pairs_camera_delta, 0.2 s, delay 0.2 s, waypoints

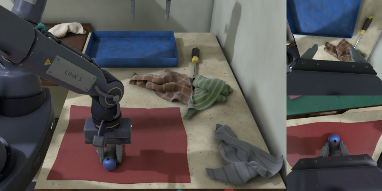R -86 164 783, 0 81 59, -100 0 0, 33. L 25 -286 1068, 0 81 59, 100 1 -1, 110. Base. Camera 611, 0 -81 -59

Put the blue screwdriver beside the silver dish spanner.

R: position x=+0 y=+0 z=+0 rotation rx=+0.1 ry=+0.0 rz=+0.0 grip=+11 | L: position x=+0 y=+0 z=+0 | base forward=+0 left=+0 turn_left=+0.0
